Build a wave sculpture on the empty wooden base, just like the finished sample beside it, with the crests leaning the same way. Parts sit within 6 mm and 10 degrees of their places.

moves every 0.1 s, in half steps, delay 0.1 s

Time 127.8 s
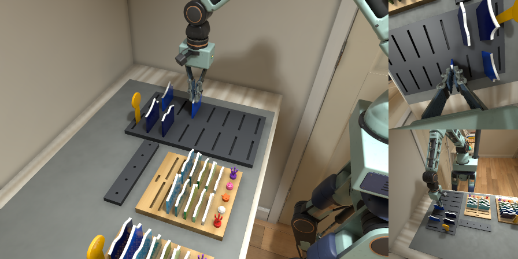C540 R508647461499600501405499532005e572525431

R493460466
R488476439
R482492413e495486466
R479498399
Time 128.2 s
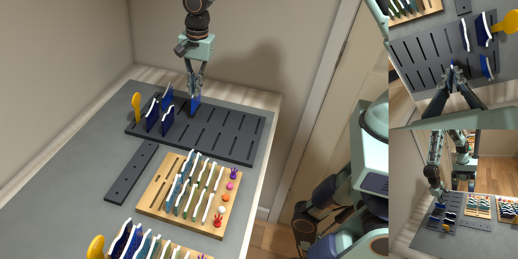C540 R506638454499600501405499532005e574520426

R477502394
R477502394
R480502395
R479502393
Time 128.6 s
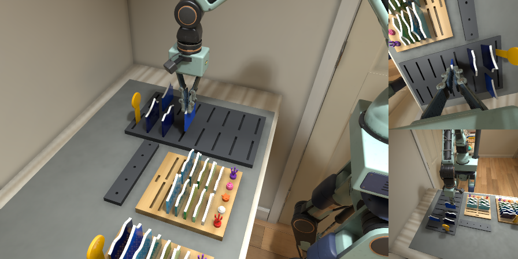C540 R501638432499600501405499532005e572518416

R479502393
R477502394
R477502394e482508459
R480502395e483512461
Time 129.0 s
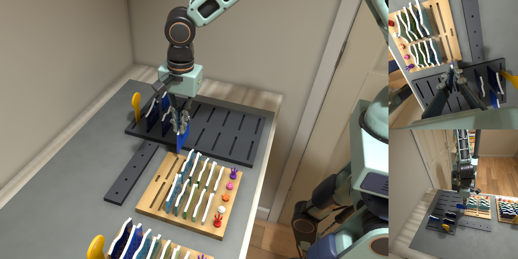C540 R496639408499600501405499532005e568518405

R479500391e483514455
R477500394e480516454
R479502398
R481504403
